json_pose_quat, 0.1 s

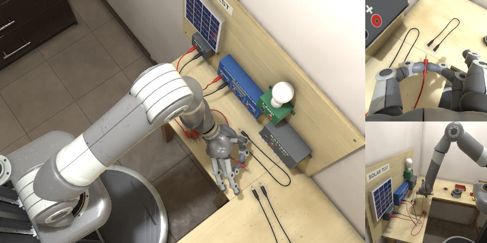R 575 -149 75, 27 -68 -68, -87 -48 13, 4, tips 0 -16 158, 30 95 176, 0 11 161, -30 95 176. Base. Camera 272 -275 1388, 15 26 -95, 85 -52 0
{"arm": {"position": [0.575, -0.149, 0.075], "rotation": [0.253, 0.801, -0.444, 0.311], "gripper": 0.004, "thumb": [0.000, -0.016, 0.158], "index": [0.030, 0.095, 0.176], "middle": [0.000, 0.011, 0.161], "ring": [-0.030, 0.095, 0.176]}, "base": [0.000, 0.000, 0.000]}

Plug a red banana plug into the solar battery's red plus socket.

{"arm": {"position": [0.579, -0.161, 0.096], "rotation": [0.204, 0.837, -0.428, 0.272], "gripper": 0.000, "thumb": [0.000, -0.004, 0.150], "middle": [0.000, -0.010, 0.147]}}
